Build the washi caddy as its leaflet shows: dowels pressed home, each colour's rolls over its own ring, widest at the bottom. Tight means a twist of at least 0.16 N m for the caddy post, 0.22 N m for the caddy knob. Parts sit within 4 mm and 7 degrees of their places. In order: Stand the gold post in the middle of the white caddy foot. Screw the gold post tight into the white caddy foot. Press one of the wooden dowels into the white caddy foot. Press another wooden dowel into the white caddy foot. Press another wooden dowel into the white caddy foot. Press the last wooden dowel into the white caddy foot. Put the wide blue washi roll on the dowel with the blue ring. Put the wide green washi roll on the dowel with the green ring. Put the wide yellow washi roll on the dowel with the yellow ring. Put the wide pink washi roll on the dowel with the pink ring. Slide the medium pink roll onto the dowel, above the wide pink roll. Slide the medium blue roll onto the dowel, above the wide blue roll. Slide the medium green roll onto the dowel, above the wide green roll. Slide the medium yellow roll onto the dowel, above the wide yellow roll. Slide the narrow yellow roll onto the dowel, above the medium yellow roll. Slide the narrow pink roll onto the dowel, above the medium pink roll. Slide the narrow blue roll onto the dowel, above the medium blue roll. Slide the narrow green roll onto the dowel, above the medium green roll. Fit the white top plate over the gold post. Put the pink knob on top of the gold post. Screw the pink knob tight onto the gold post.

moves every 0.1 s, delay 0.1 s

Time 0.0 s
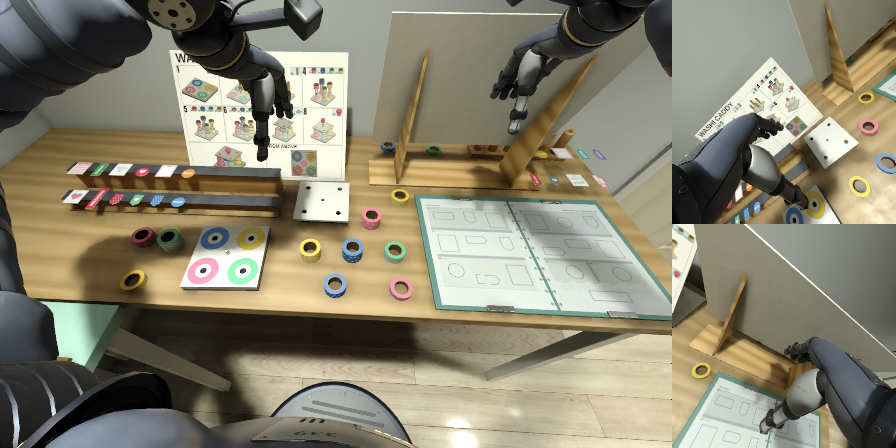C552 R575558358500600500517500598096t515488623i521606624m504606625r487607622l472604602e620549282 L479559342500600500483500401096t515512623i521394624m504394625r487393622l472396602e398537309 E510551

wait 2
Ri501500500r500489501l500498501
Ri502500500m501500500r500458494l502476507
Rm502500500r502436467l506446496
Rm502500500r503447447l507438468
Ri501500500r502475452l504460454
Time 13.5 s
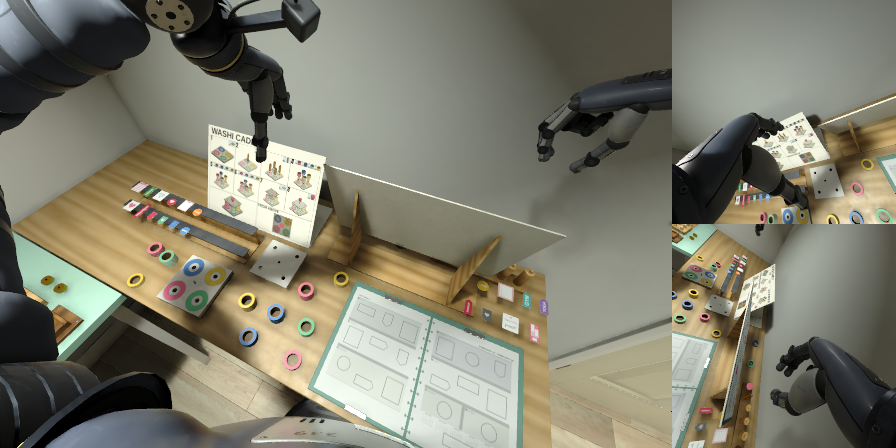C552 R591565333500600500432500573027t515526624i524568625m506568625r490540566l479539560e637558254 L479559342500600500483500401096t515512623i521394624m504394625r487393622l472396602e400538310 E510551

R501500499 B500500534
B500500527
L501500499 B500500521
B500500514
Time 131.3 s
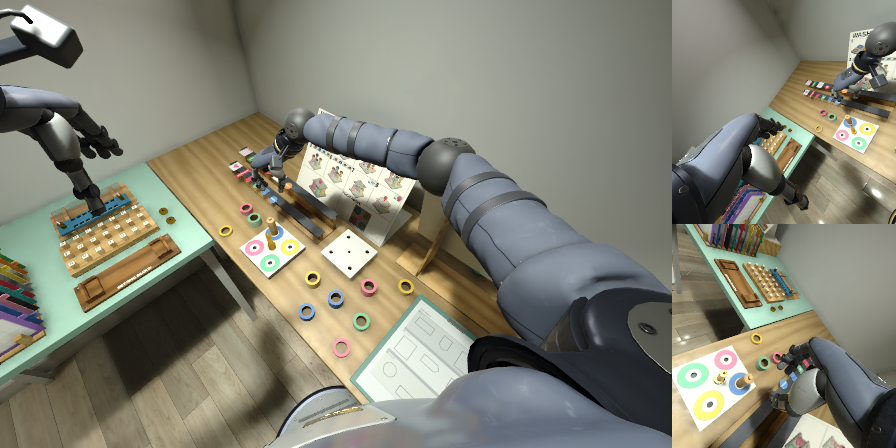C552 R460626382500600500404500528034t515522625i523571626m506571625r490540566l478539559e549573335 L426559315500600500534500406096t515512623i521394624m504394625r487393622l472396602e373538246 E480552

R536451497499500500500
R540454493
R542457490
R544461488
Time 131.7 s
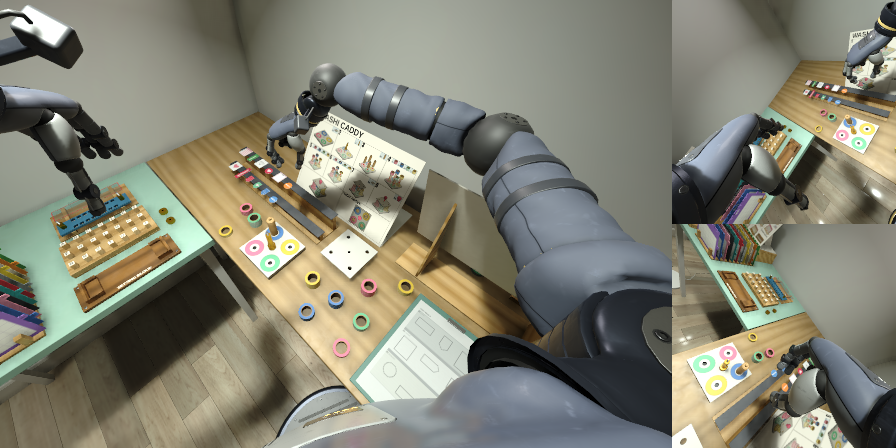C552 R478603380500600500404500528034t515522625i523571626m506571625r490540566l478539559e570561335 L426559315500600500534500406096t515512623i521394624m504394625r487393622l472396602e373538246 E480552

R546463487
R547464486e544484486
R548465485
R549467484
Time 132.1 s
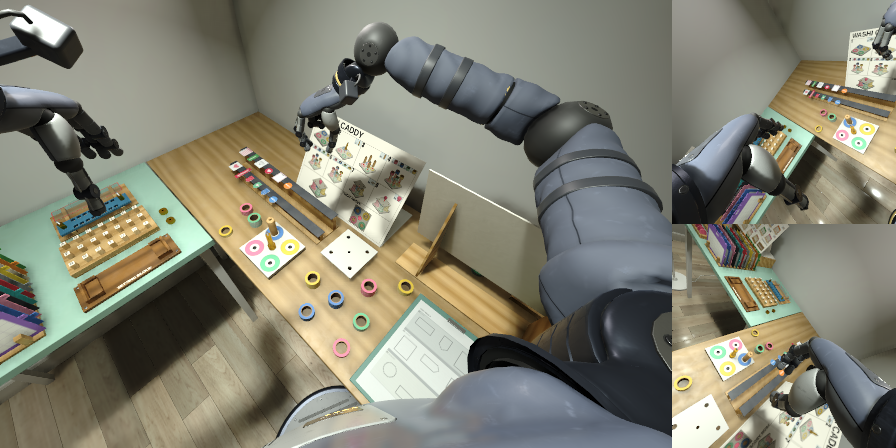C552 R496589374500600500404500529034t515522625i523571626m506571625r490540566l478539559e585556331 L426559315500600500534500406096t515512623i521394624m504394625r487393622l472396602e373538246 E480552

R549468483500500500500
R548470483
R545473484
R535480487
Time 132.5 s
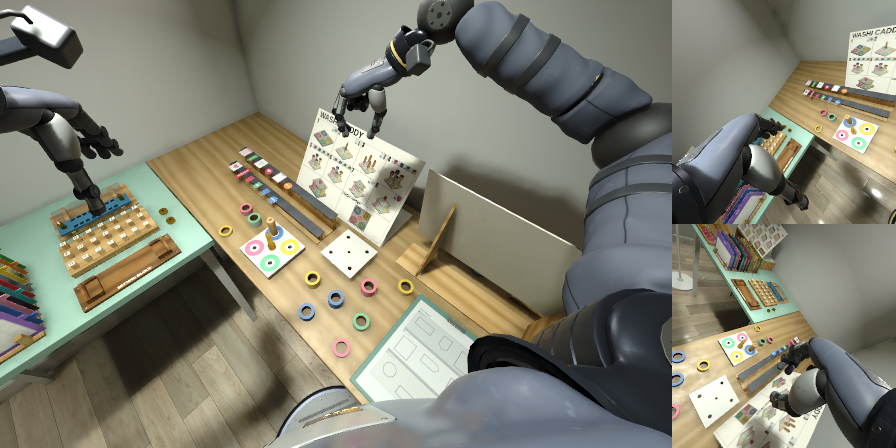C552 R517575367499600501404499529034t515522625i523571626m506571625r490540566l478539559e602552322 L426559315500600500534500406096t515512623i521394624m504394625r487393622l472396602e373538246 E480552

R524486491
R516491494
R511494496
R506496498
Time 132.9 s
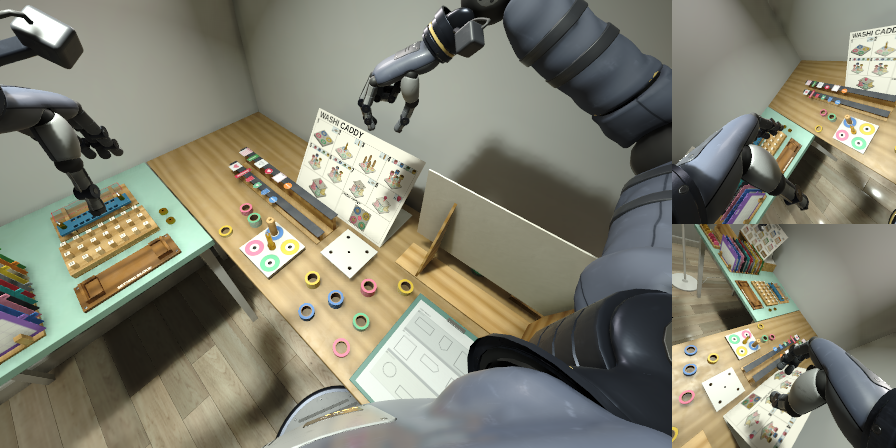C552 R527569363500600500404499529034t515522625i523571626m506571625r490540566l478539559e611550315 L426559315500600500534500406096t515512623i521394624m504394625r487393622l472396602e373538246 E480552

hold
hold
hold
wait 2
R500500500500501500500 B500500497
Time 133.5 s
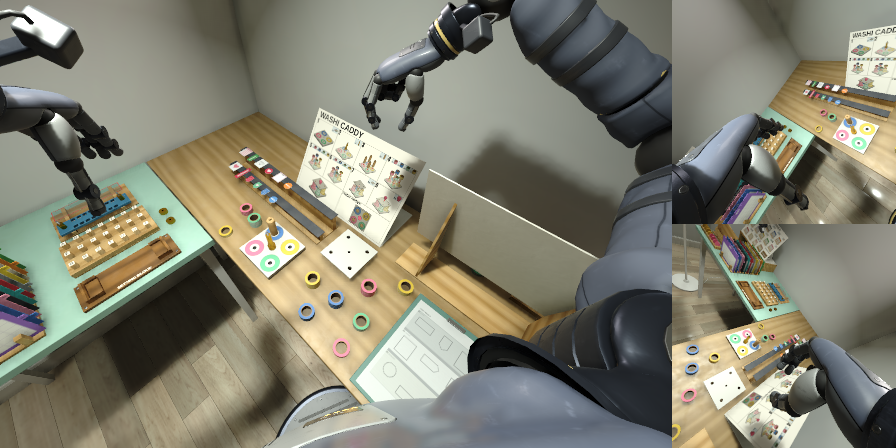C552 R528569363500600500404500529034t515522625i523571626m506571625r490540566l478539559e611550315 L426559315500600500534500406096t515512623i521394624m504394625r487393622l472396602e373538246 E480552

B500500489
B500500477
B500500465
R503501500 L503500501 B500500454
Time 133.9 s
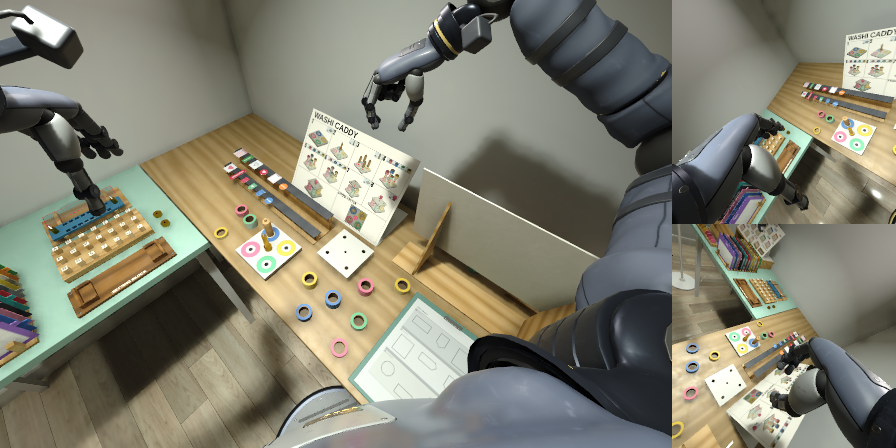C552 R528569363500600500404500529034t515522625i523571626m506571625r490540566l478539559e611550315 L426560315500600500534500406096t515512623i521394624m504394625r487393622l472396602e374538246 E480552

B500500445
R502500500 B500500437
B500500431
L500499500 B500500426
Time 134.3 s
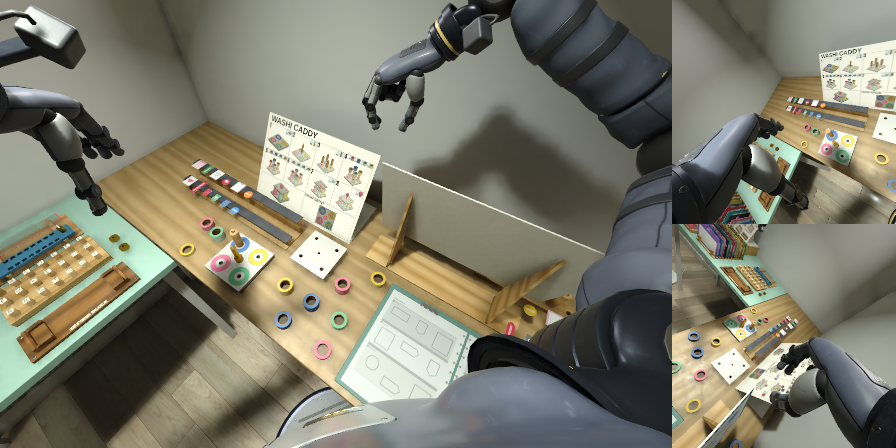C552 R528569363500600500404500529034t515522625i523571626m506571625r490540566l478539559e611550315 L427560316500600500534500406096t515512623i521394624m504394625r487393622l472396602e373538246 E480552

B500500423
R501500499 B500500423
B500500425
B500500428
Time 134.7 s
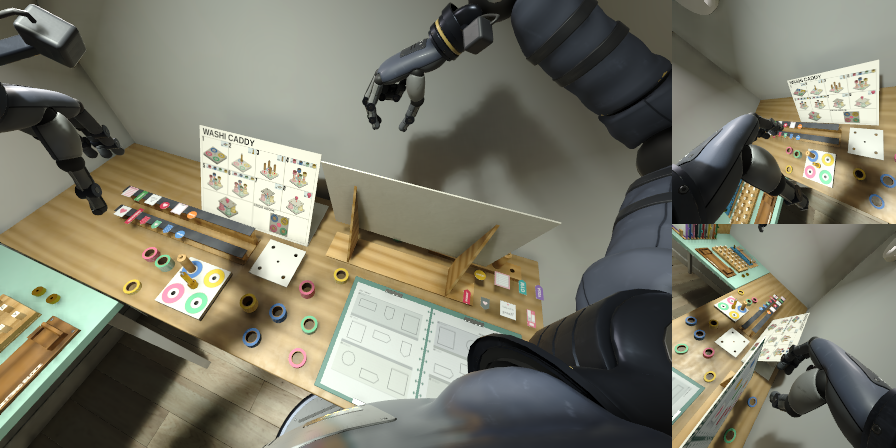C552 R528569363500600500404500529034t515522625i523571626m506571625r490540566l478539559e614550311 L427559316500600500534500406096t515512623i521394624m504394625r487393622l472396602e374538250 E480552

L500500499 B500500432
B500500439
L499500499 B500500448
R499500500 B500500458
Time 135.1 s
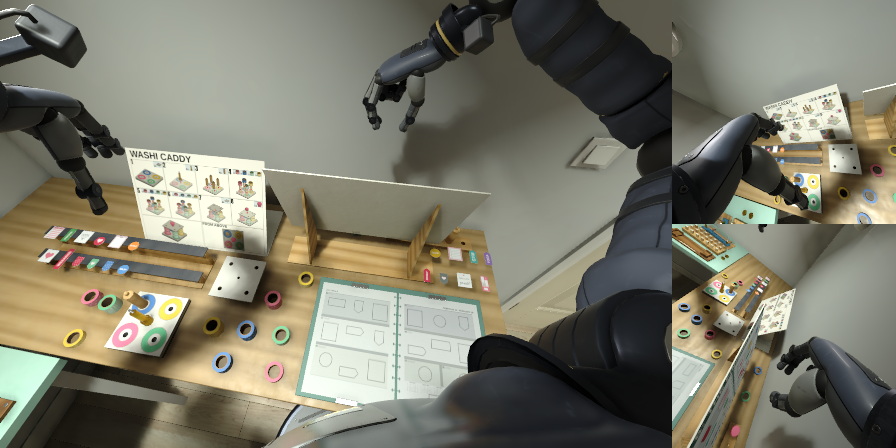C552 R528569363500600500404500529034t515522625i523571626m506571625r490540566l478539559e613550313 L427559316500600500534500406096t515512623i521394624m504394625r487393622l472396602e374538249 E480552

B500500469
R498499500 L498500499 B500500481
B500500492
R497499500 L498500498
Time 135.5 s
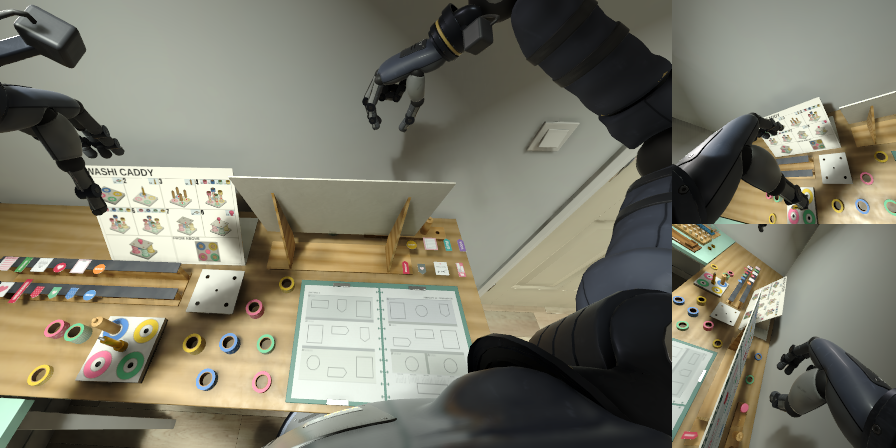C552 R528569363499600500404499529034t515522625i523571626m506571625r490540566l478539559e611550315 L426559316500600500534500406096t515512623i521394624m504394625r487393622l472396602e373538247 E480552

hold
hold
hold
hold
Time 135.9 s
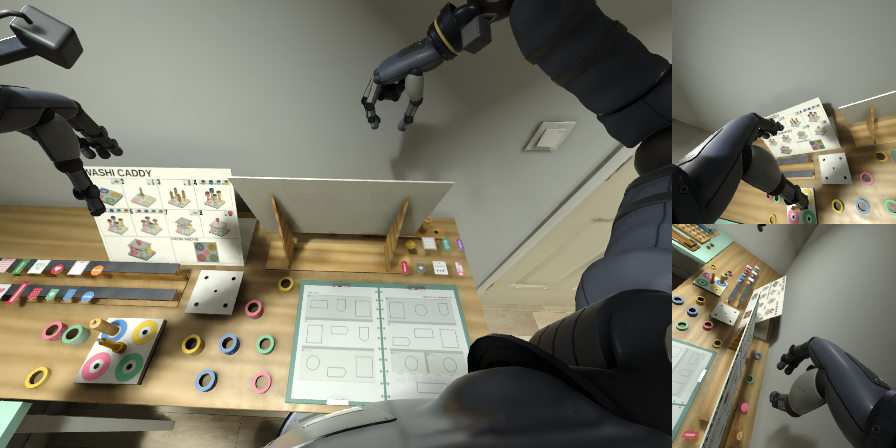C552 R528569363500600500404500529034t515522625i523571626m506571625r490540566l478539559e611550315 L426559315500600500534500406096t515512623i521394624m504394625r487393622l472396602e373538246 E480552

R506506502500501500500t500498500i500502500m500501500
R512514505500502500500
R521525508500503500500
R529533511500505500500m500501500
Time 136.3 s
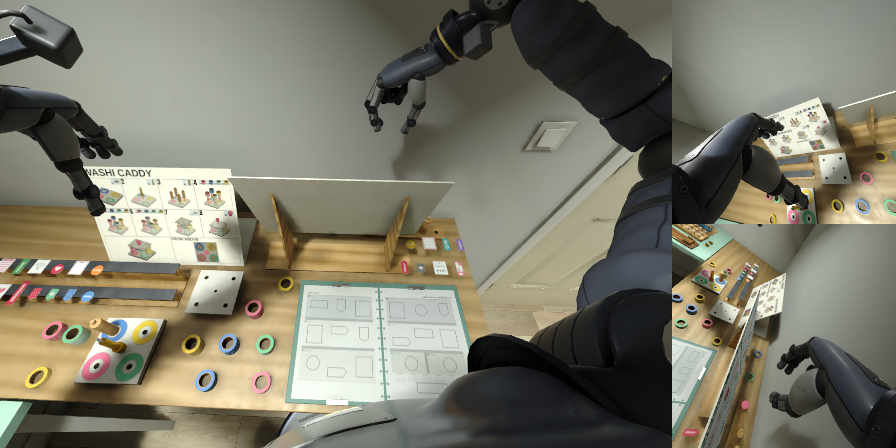C552 R530572364500600500405500531036t515521625i523573626m506572625r490540566l478539559e613551313 L426559315500600500534500406096t515512623i521394624m504394625r487393622l472396602e373538246 E480552

R534540513500506500500
R536544514500505500500
R536546514500505500500
R535546513499505500500
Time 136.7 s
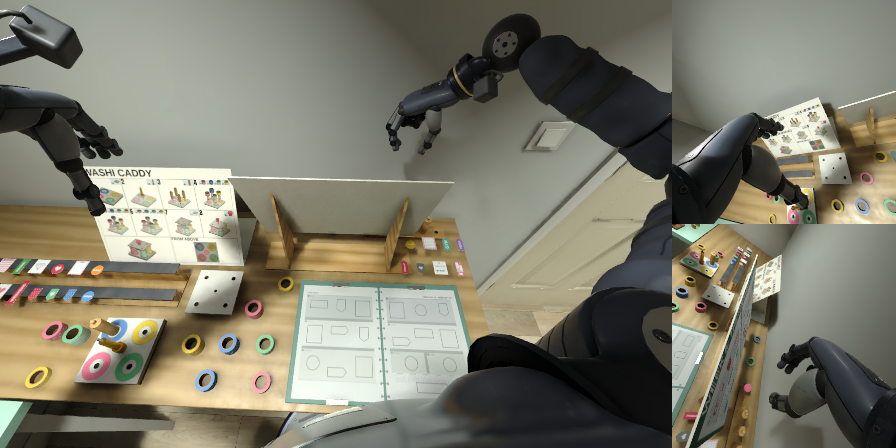C552 R544589370500600500407500538037t515521625i523573626m506573625r490540566l478539559e619555305 L426559315500600500534500406096t515512623i521394624m504394625r487393622l472396602e373538246 E480552

R533547512499504500500
R532548511499504501500
R532550510499505501500
R531550509499506500500
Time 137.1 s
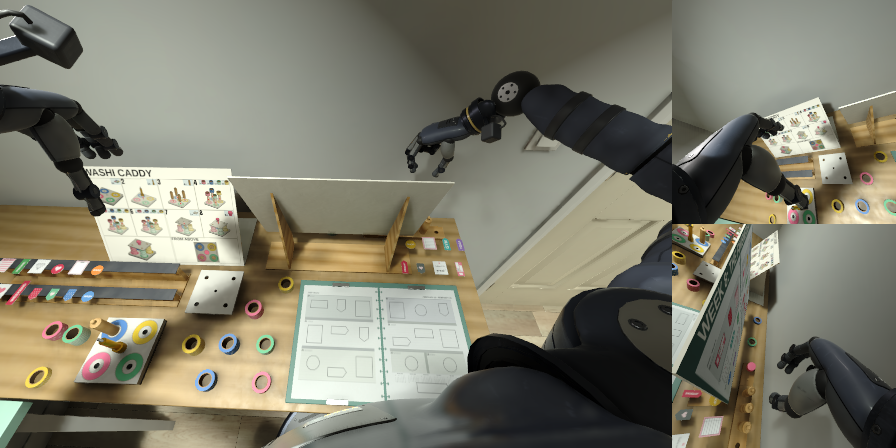C552 R559609375499600498410500544037t515521625i523573626m506573625r490540566l478539559e623558300 L426559315500600500534500406096t515512623i521394624m504394625r487393622l472396602e373538246 E480552

R528551508500508500500
R525552508500512500500e499505501
R520552507501519499500e499504501
R515549506503523498500e499509500
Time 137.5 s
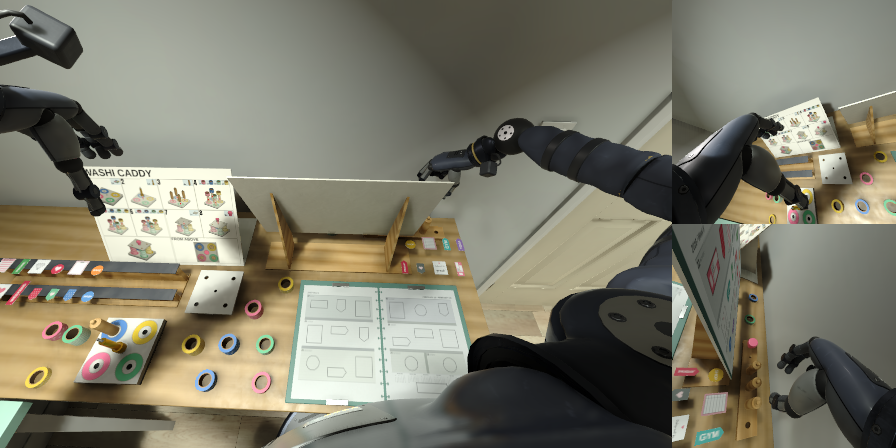C552 R573635379498600497419500559037t515521625i523573626m506573625r490540566l478539559e623562300 L426559315500600500534500406096t515512623i521394624m504394625r487393622l472396602e373538246 E480552

R507541502503518498500e498509501
R502529500502511499500
R499514500501505500500
R499504500
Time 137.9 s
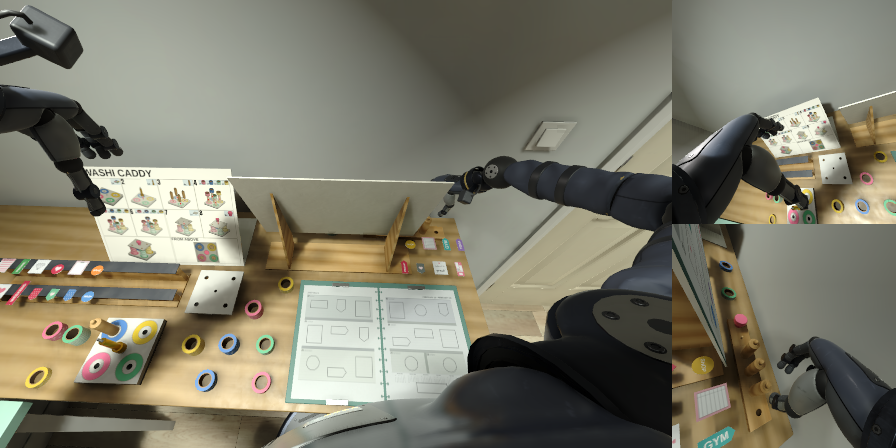C552 R576650381500600500434500575037t515521625i523573626m506573625r490540566l478539559e622565300 L426559315500600500534500406096t515512623i521394624m504394625r487393622l472396602e373538246 E480552

hold
hold
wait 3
R501500500
hold
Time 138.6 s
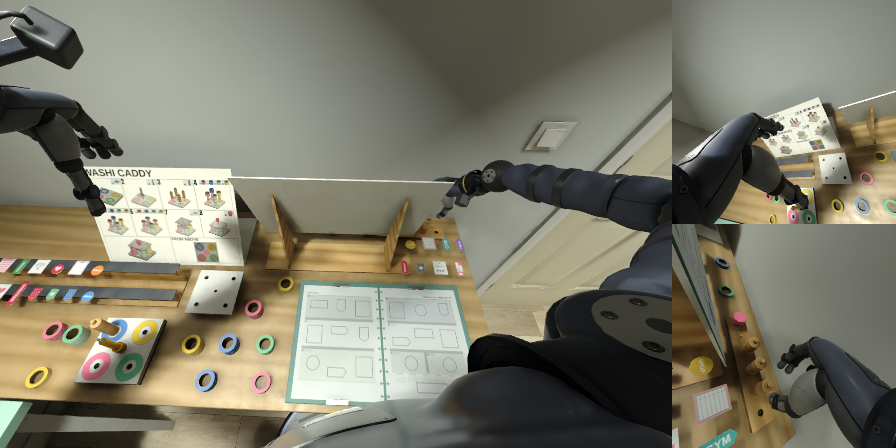C552 R576651381500600500435500576037t515521625i523573626m506573625r490540566l478539559e622565300 L426559315500600500534500406096t515512623i521394624m504394625r487393622l472396602e373538246 E480552

R500500499500501500500
R500500499
hold
R500505500t500501500i500499500m500499500
